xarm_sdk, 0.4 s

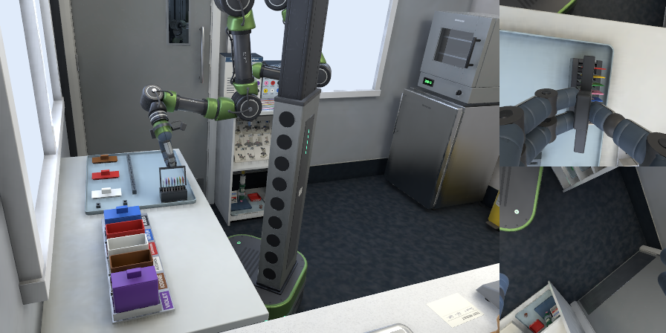R 224 -175 128, 35 18 -92, 87 31 39, 126, tips 0 -75 146, 12 74 147, -12 74 147. L 183 443 135, -27 -2 -96, -68 71 18, 5, tips 0 11 144, 12 -11 146, -12 -11 146. Base. Camera -552 1527 746, 34 -84 -43, -91 -40 7
right.set_servo_cartesian([223.9, -174.8, 128.2, 156.9, -2.8, 110.6])
right.set_gripper_position(850)
right.move_thumb(0.0, -74.9, 145.6)
right.move_index(11.5, 73.7, 146.7)
right.move_middle(-11.5, 73.7, 146.7)
left.set_servo_cartesian([183.3, 443.4, 135.0, 169.7, -11.9, -134.3])
left.set_gripper_position(33)
left.move_thumb(0.0, 11.4, 143.5)
left.move_index(11.5, -10.7, 145.9)
left.move_middle(-11.5, -10.5, 145.8)
base.move(0.0, 0.0, 0.0)

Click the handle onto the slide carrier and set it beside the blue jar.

right.set_servo_cartesian([223.9, -174.9, 128.3, 156.9, -2.8, 110.6])
right.move_index(11.5, 73.6, 146.8)
right.move_middle(-11.5, 73.6, 146.8)
left.set_servo_cartesian([183.1, 444.8, 129.6, 171.5, -10.8, -133.7])
left.set_gripper_position(0)
left.move_thumb(0.0, -21.7, 121.5)
left.move_index(11.5, 21.2, 126.9)
left.move_middle(-11.5, 19.4, 128.0)
base.move(0.1, 0.0, 0.0)
